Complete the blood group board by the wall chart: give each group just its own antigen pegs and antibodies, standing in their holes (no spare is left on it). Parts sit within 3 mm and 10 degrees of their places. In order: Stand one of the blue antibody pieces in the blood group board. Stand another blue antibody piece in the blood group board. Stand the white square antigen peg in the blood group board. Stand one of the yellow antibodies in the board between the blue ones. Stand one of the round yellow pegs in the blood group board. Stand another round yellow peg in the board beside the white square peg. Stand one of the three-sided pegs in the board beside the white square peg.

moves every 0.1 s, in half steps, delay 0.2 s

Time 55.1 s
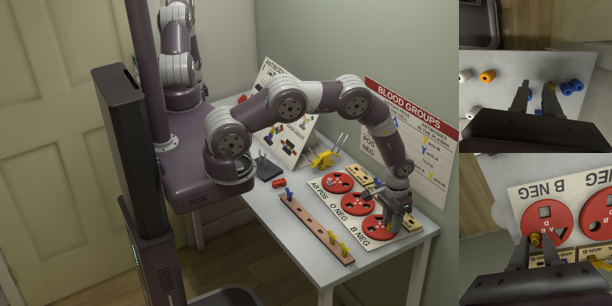C536 R593784540500600500462500592029e556669533 L445781706500600500478500598028e444659679

L502498534502544500500
L501498522502530500500
L500496510500516500500
L498496502500506500500
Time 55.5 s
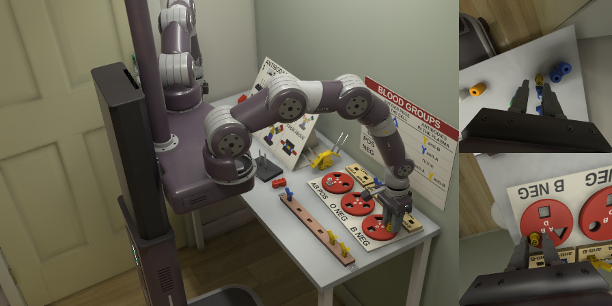C536 R593784540500600500462500592029e556669533 L445782714500600500512500599028e444662680

hold
hold
L500498498
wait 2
L498506498
L498514498
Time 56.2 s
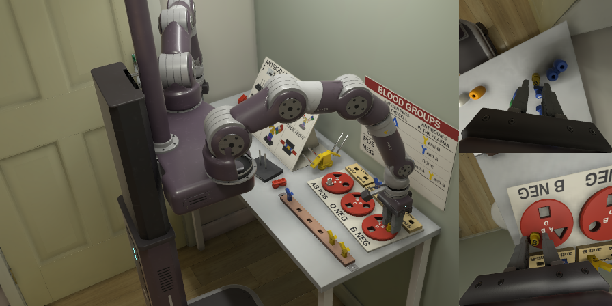C536 R593784540500600500462500592029e556669533 L445781714500600500514500599028e444663680

L500520498
L500522498
L500516498
L498510498
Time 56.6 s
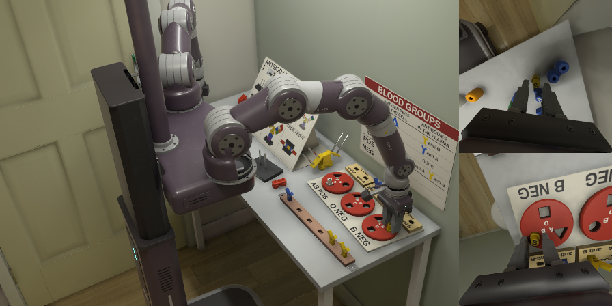C536 R593784540500600500462500592029e556669533 L445785714500600500514500599028e444667681

hold
hold
L500496498502500500481
hold
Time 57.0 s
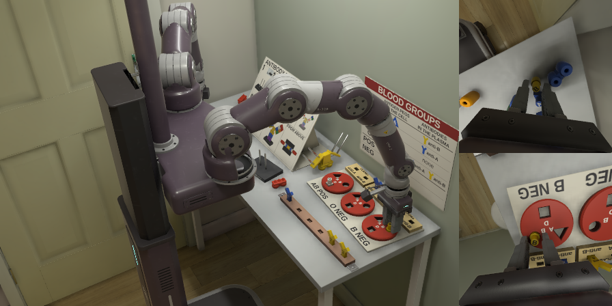C536 R593784540500600500462500592029e556669533 L445787714500600500514500599028e444668682

hold
hold
L498498498
L498498498500500500495
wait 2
L500484498
